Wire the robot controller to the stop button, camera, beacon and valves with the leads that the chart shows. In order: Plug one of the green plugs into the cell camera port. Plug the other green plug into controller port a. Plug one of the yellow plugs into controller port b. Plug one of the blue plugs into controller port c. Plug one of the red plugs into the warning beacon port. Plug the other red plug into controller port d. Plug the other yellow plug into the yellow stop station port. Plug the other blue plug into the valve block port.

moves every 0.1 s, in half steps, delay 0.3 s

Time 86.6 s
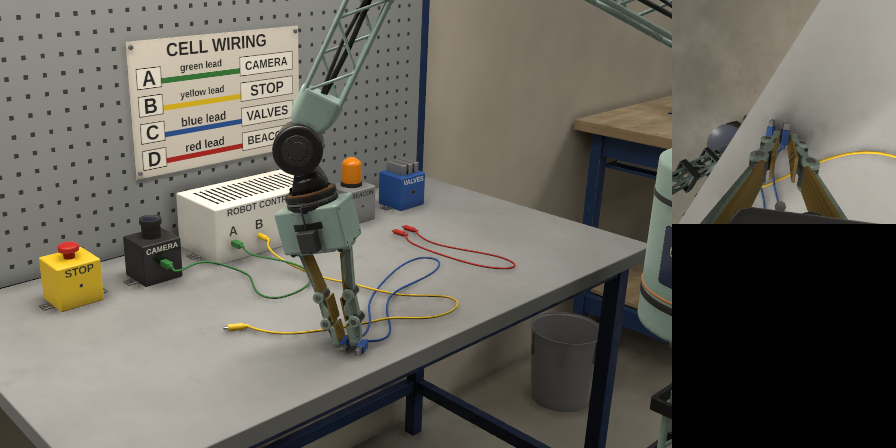C520 R505672582521597491409523535018e544490601

R504502497509500517493
hold
hold
hold
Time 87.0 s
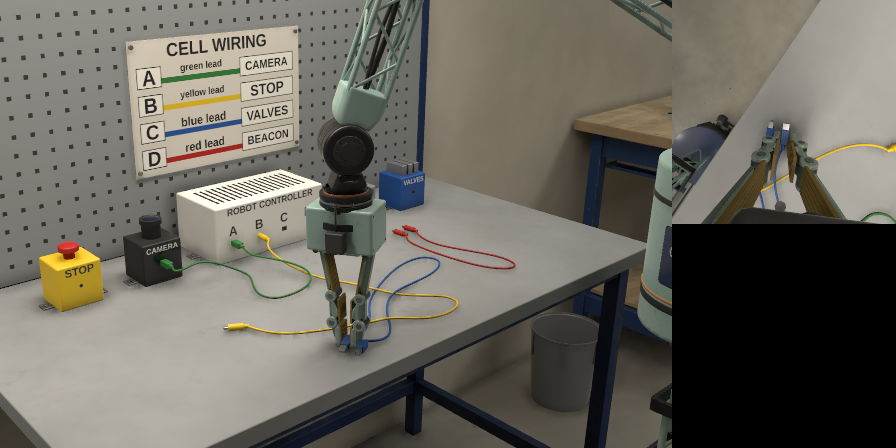C520 R506672581501600498407501536014e551481595

hold
hold
R500482500
R500460500500506500500
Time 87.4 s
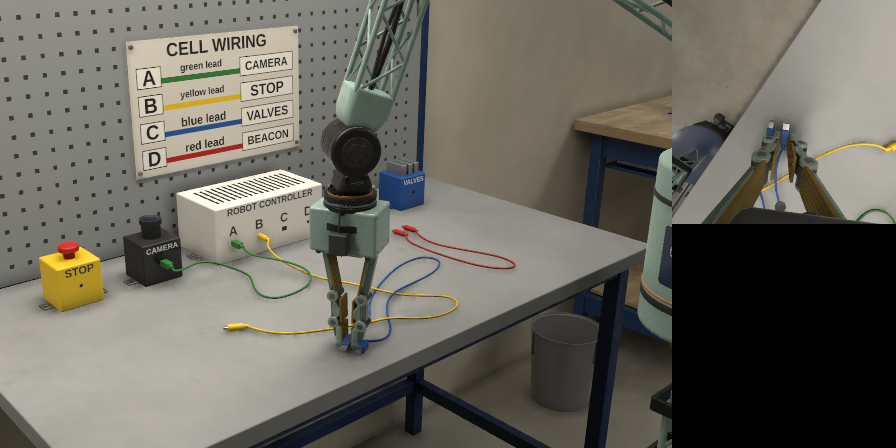C520 R506672581500600499407500536014e552480593

R500440500498516500500
R498438502498524500500
R498442511498532498500
R498446523496536501500
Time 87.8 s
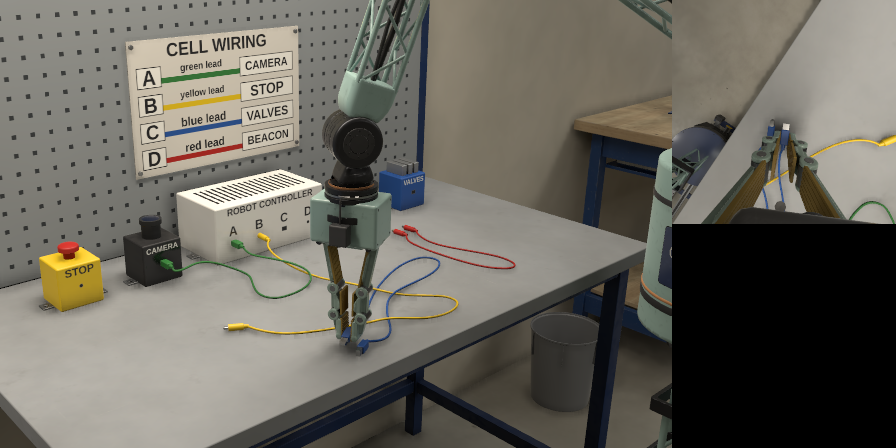C520 R506667581499600499408500539014e554477594

R491466544496538501500
R488486563496538501500
R486498573496538501500
R487500577498538502500
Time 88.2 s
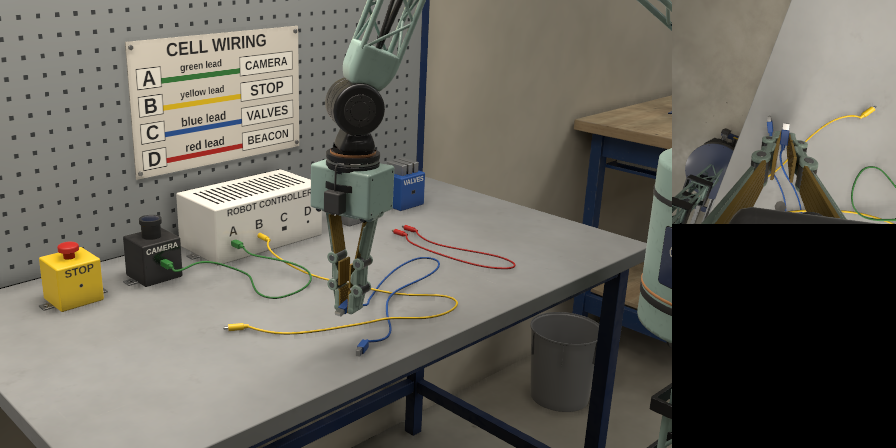C520 R506655584498600497420500560014e560467598

R489502579501538504500
R487504579501538504500
R487502579501538504500
R487502579501538504500
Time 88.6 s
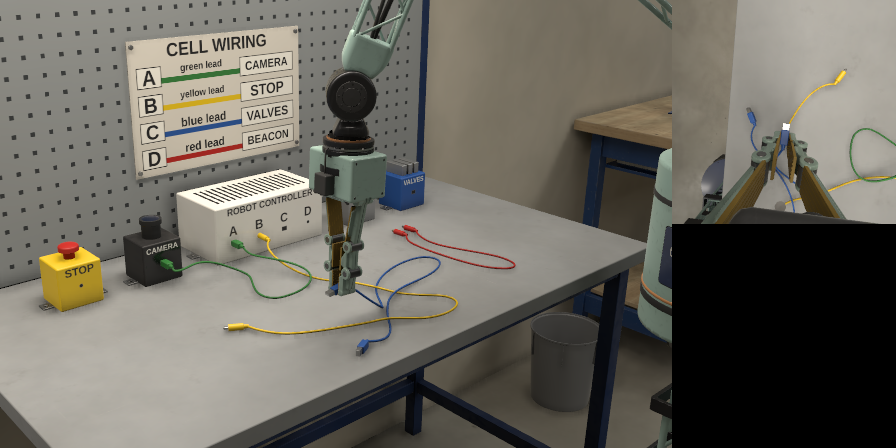C520 R503655600496600495440501580014e559465609

R487504579501538504500
R487504579501538504500
R487502579503540504500
R487502579503538506500
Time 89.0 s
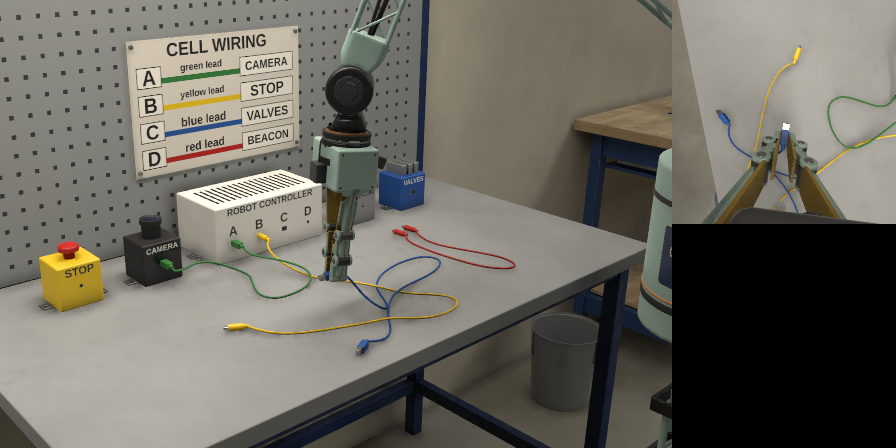C520 R500655616492600496464501593014e558465621

R487502581503538506500
R489502581503538504500
R487502579503538504500
R487502579503538504500
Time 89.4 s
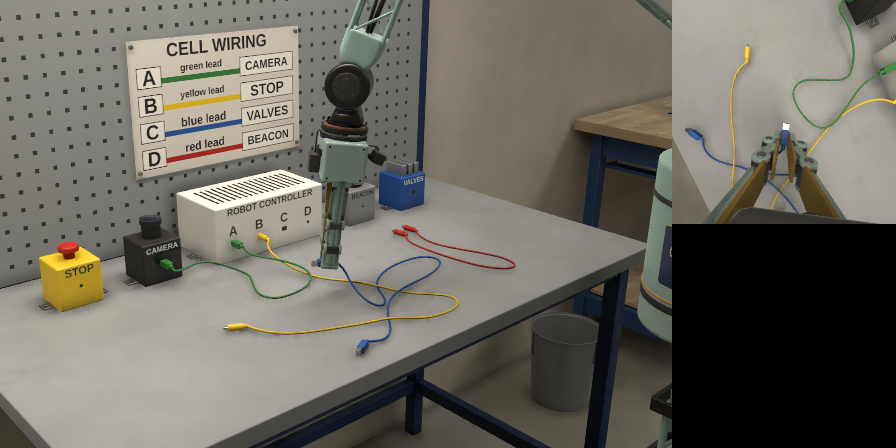C520 R497656633489599498491501600014e557465631

R487502579505540505500
R487502579505540505500
R487504579505538505500
R487504581505538503500
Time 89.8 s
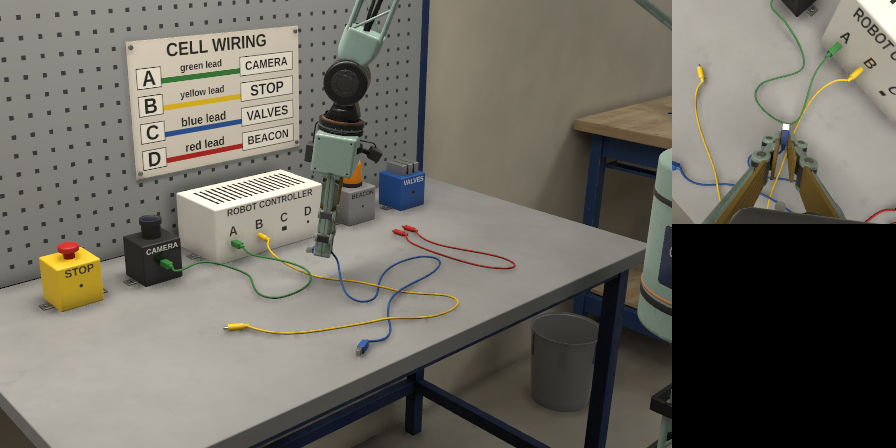C520 R494656649486599501519501598014e557466641

R487504581505538503500
R487504579505538503500
R483510578507538503500
R476514575507536503500
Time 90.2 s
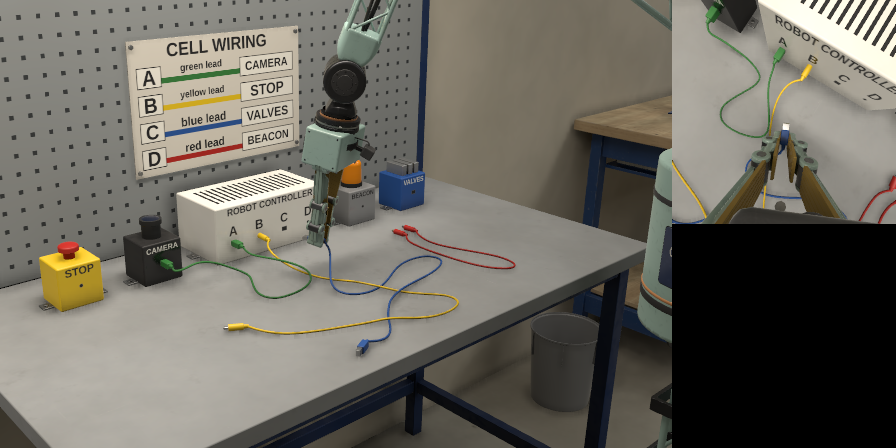C520 R491657666485599507546501589014e557468650

R476522563507530503500
R478524550505522503500
R479520534505514503500
R485516521504508501500
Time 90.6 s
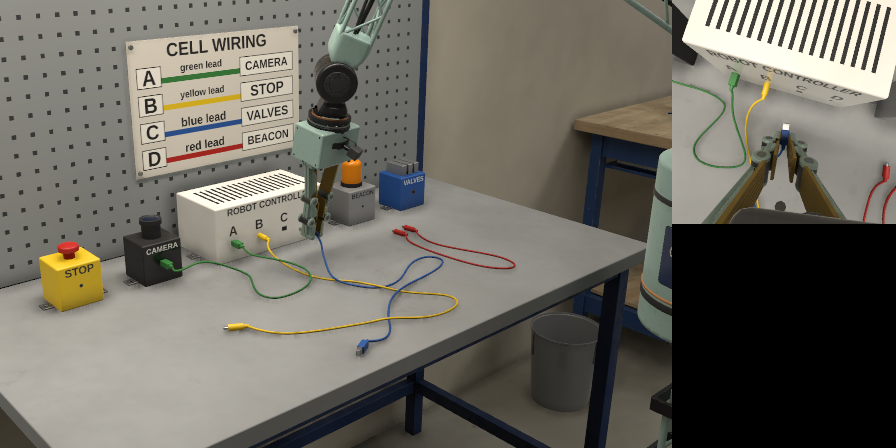C520 R487659682486598512568500573014e555472657

R490512512
R493508507502502502500
R495506505
R496504503500502502500
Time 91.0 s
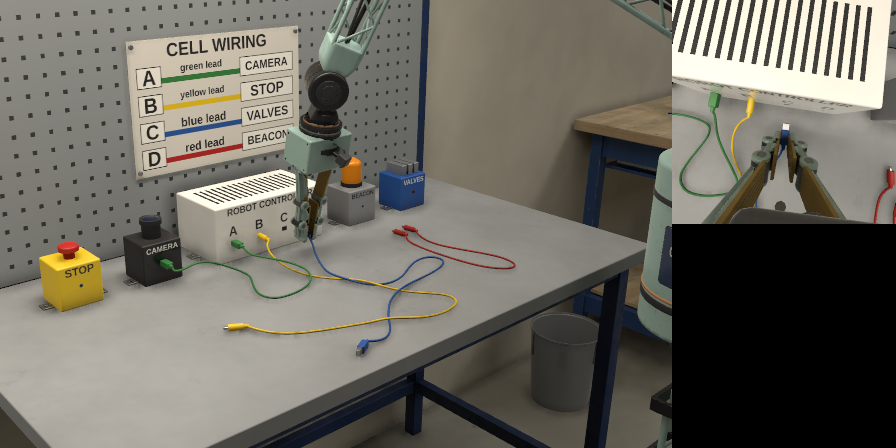C520 R483664688487598515575500566014e552478661

hold
R500502500
hold
hold
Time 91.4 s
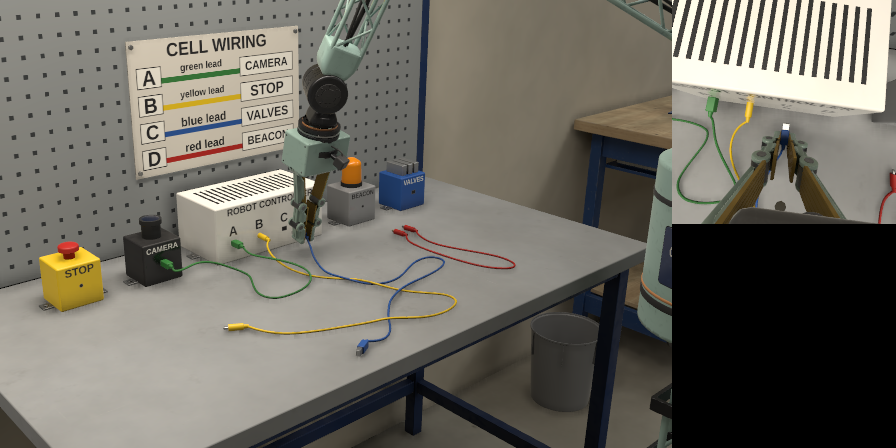C520 R482665689486598516576500565014e552480661

hold
R489498508500500498500
R479498518
R475498522
R479498520
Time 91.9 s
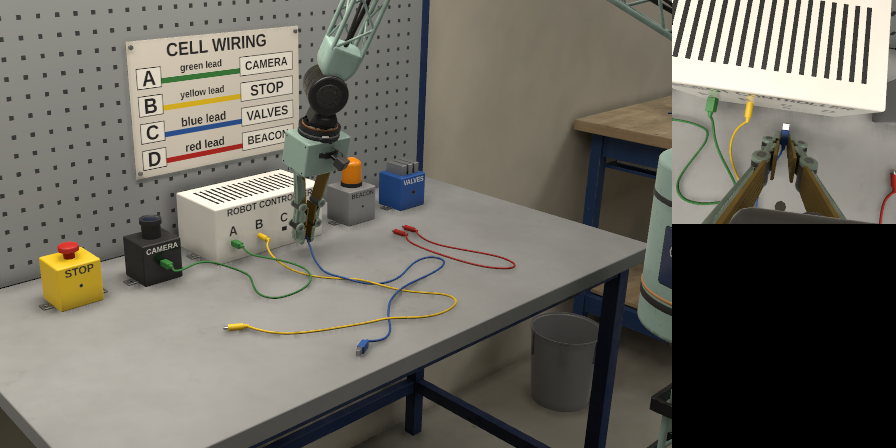C520 R482665689486598516576500565014e551480661

R483498517
R487500516
R488500514500500502500
R488500514
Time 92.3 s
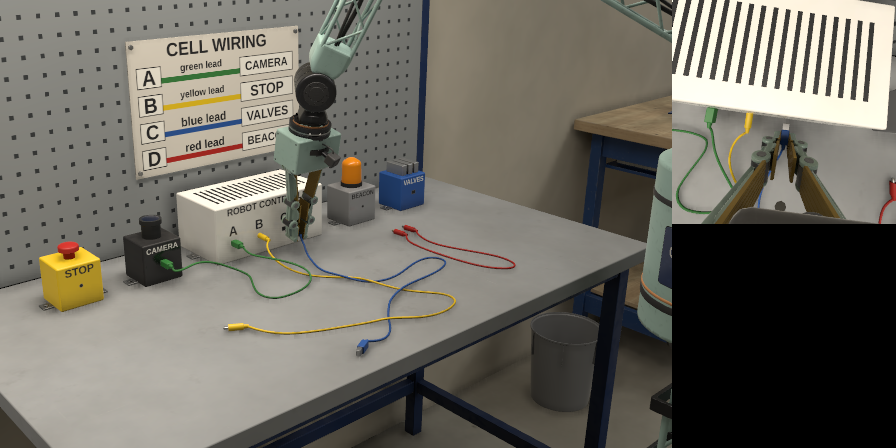C520 R478664693487598516576499565014e551482663

R487500516
R486500514
R488500514
hold
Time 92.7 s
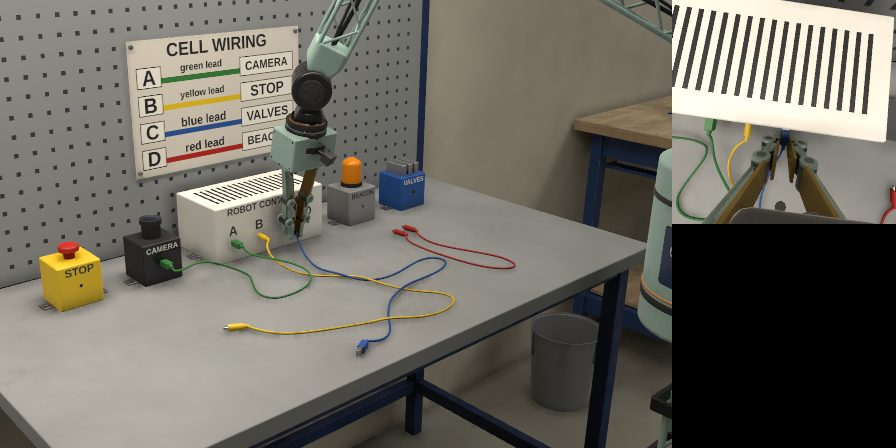C520 R476664695487598515576500566014e550484665

R498500502
R503500495
hold
hold
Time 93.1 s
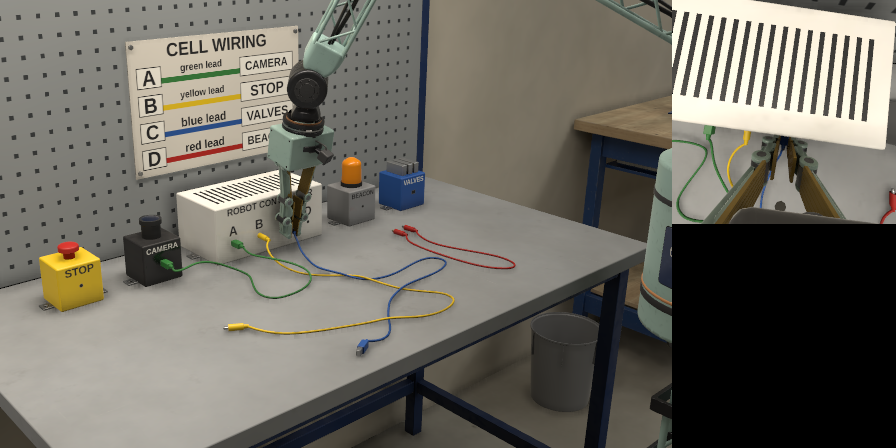C520 R475664696487598514576500566014e550484666

R504500497
hold
hold
R504498497498500498514
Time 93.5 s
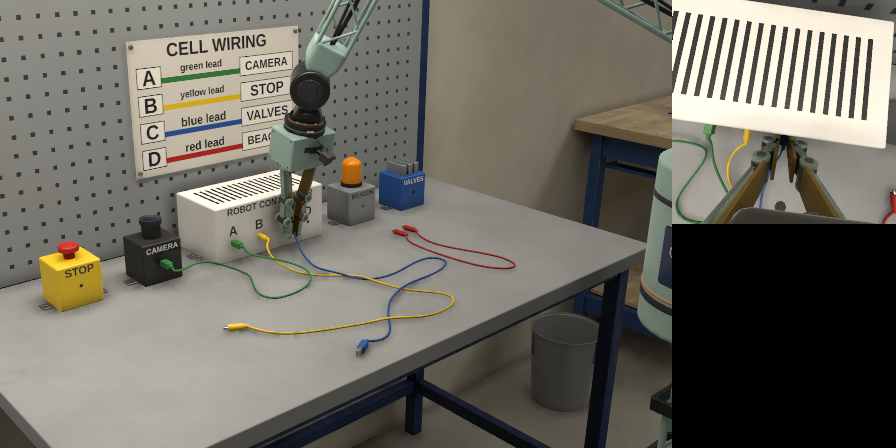C520 R475665696486598515575501566014e550484666

hold
R504500497
hold
R502496498500500500508
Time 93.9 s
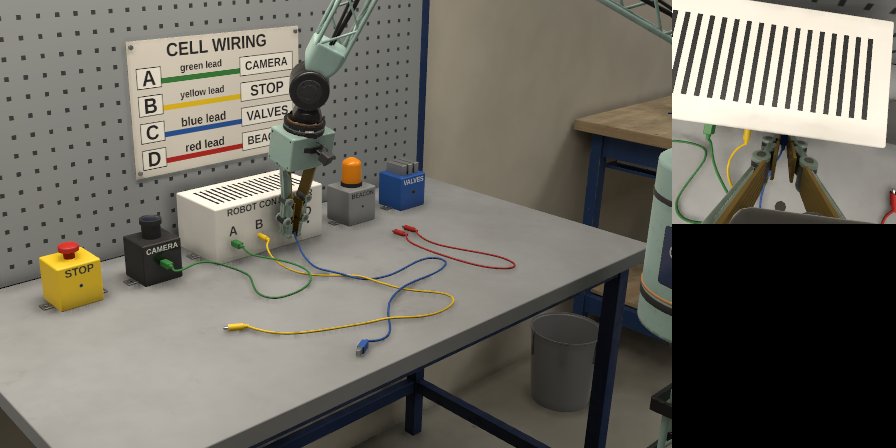C520 R475664696487598515576500565014e550484666

R505478495
R511458490
R521444482498500498500
R533446480495498497500
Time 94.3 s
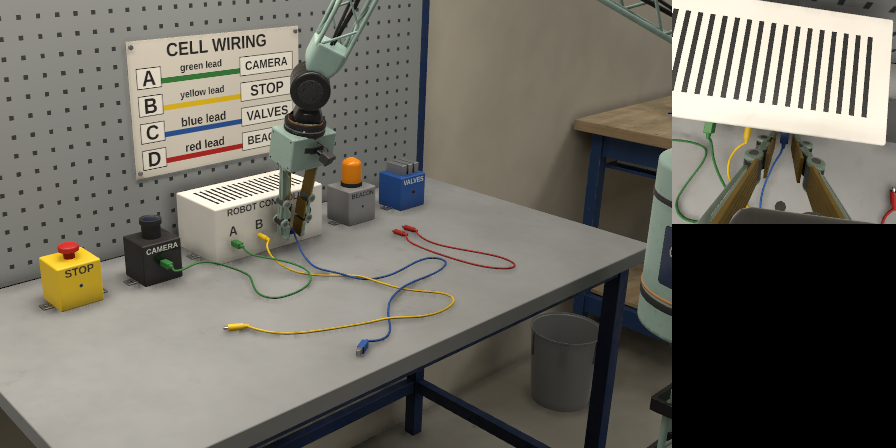C520 R475664696487598516576500565036e550483665

R550464496495496495500
R565486515495498493500
R583500535493498493500
R599504544493496493500
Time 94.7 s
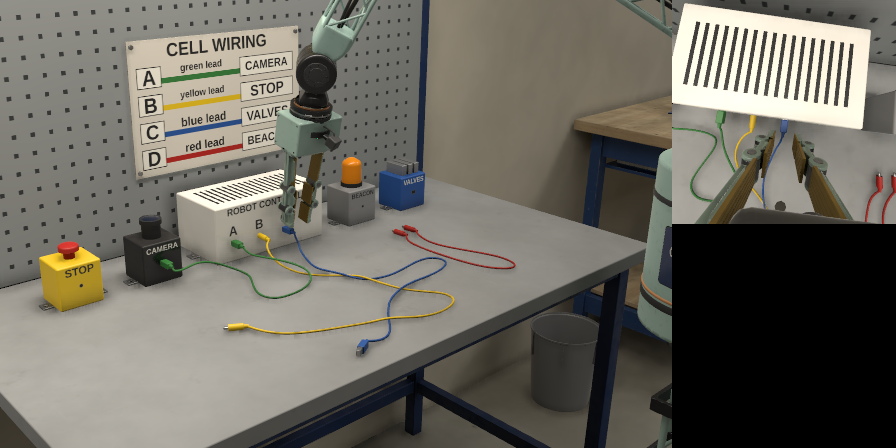C520 R480654693487598514575501566036e556474663

R605502547493496493500
R603504548492496491500
R603506548492496489500
R603506548492498489500
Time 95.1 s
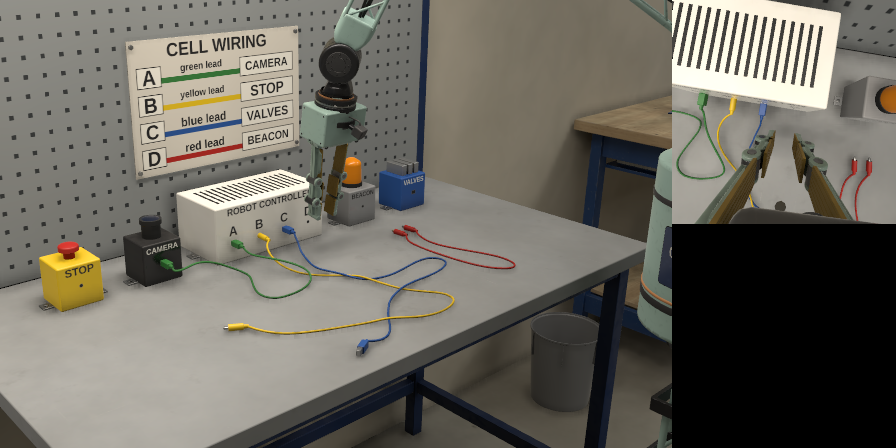C520 R496653699489599511574501568036e563468670

R603504546492498491500
R601508546492496491500
R592514541494496491500
R577522534494498491500
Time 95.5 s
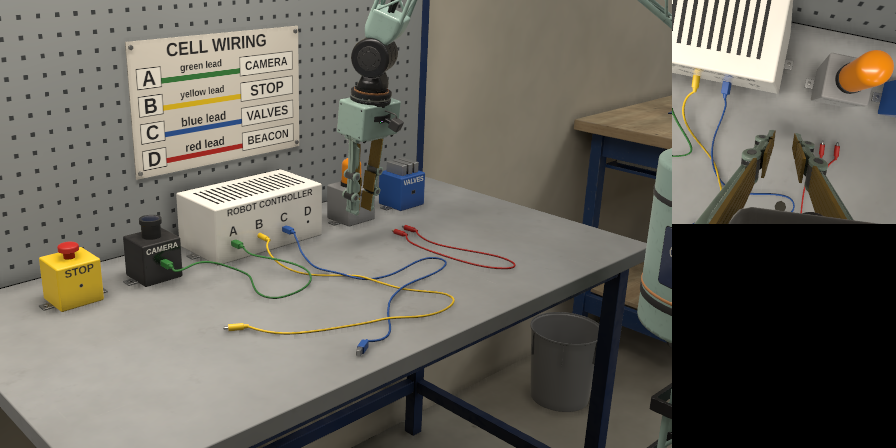C520 R517653708493600506572501570036e571463682

R553536524497498492500
R531544513
R511540504499498494500
R502524502
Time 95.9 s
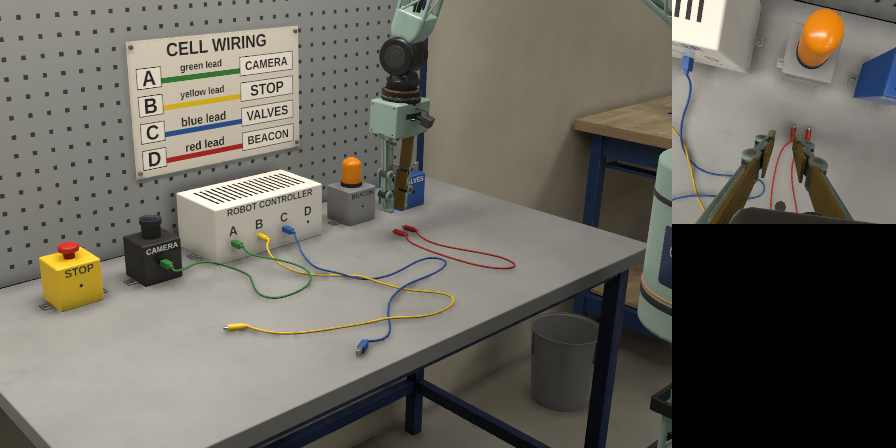C520 R536656717497600501570501571036e578462693

R502512502
R502508500
hold
hold
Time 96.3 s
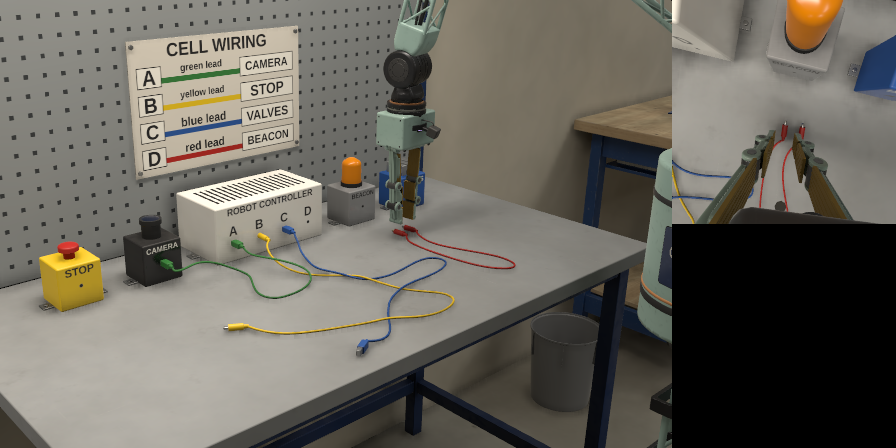C520 R540663719500600499569500572036e575468698

hold
R498514500500500500492
R498528498
R498536498
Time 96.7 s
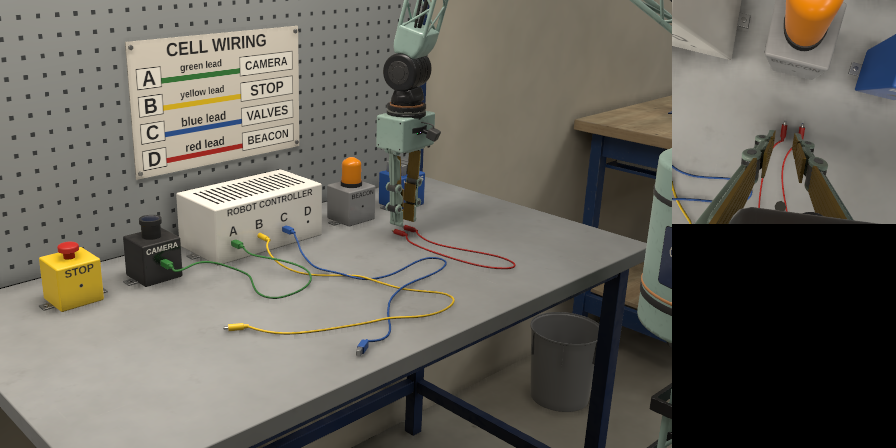C520 R541664719500600500569500572036e575469698

R498530500
R498520500
R500512500
R500508498502500502500
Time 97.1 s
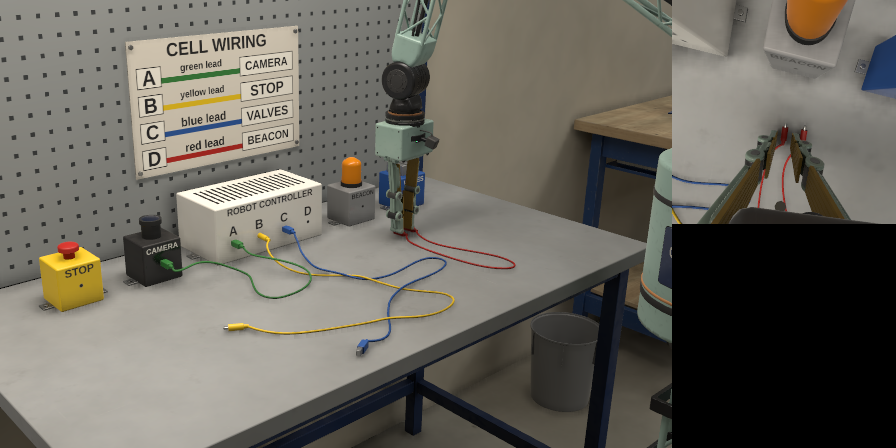C520 R540670719501600499569500572028e572473699

R500506500
hold
hold
hold
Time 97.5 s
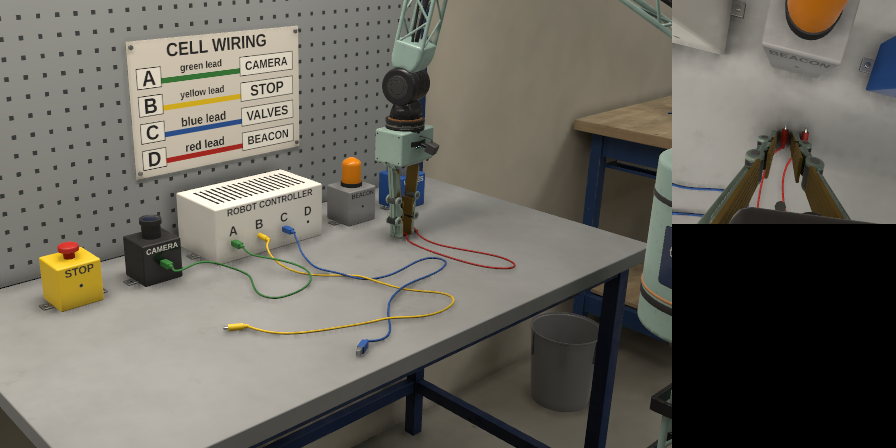C520 R540673719500600500569500572028e571475700

R500500500500500500472
hold
hold
hold
hold
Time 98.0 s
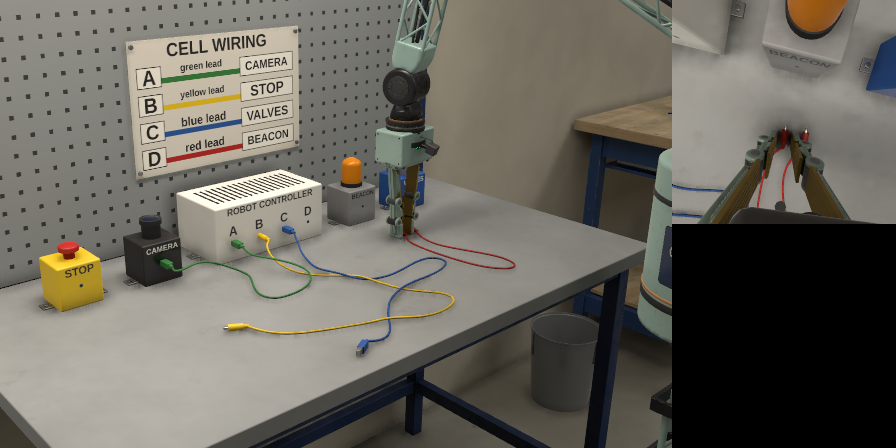C520 R540673719500600500569500572028e570476700

hold
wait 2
R496482503500502500500
R493464507
R479456520500506500500
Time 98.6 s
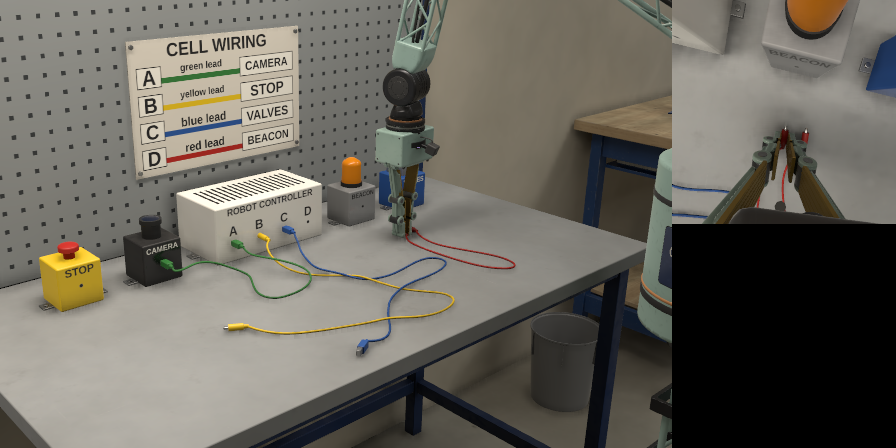C520 R540673719500600500569500572011e570476700

R461462535498510500500
R456476542498512498500
R460488539500510500500
R470498529
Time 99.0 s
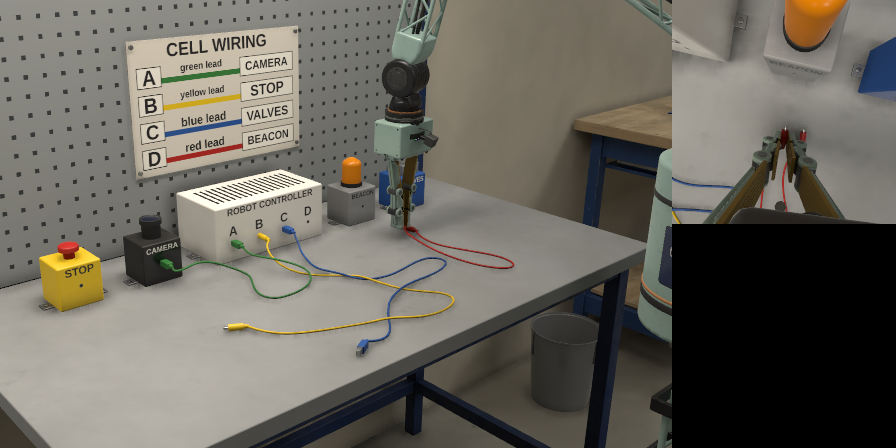C520 R538667721499600501571500571011e573471698

R479500520502502502500
R488498512502502502500
R491500508
R495500505
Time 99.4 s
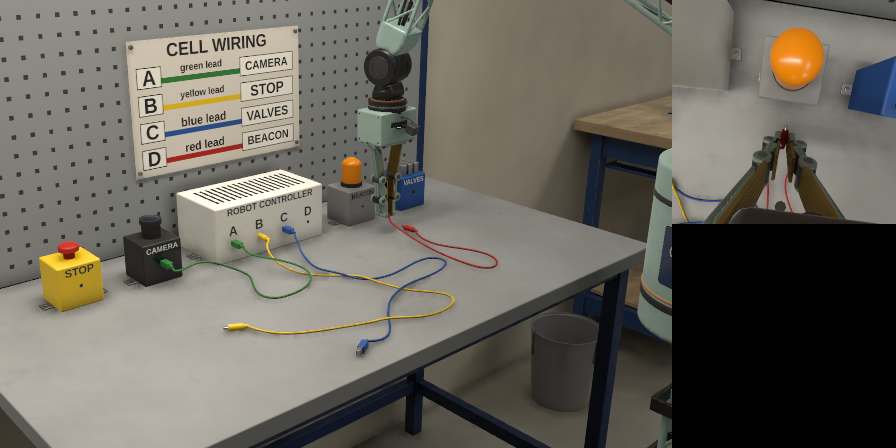C520 R530663728501600499575500566011e573473701

R494500503500500502500
hold
R498500502
hold
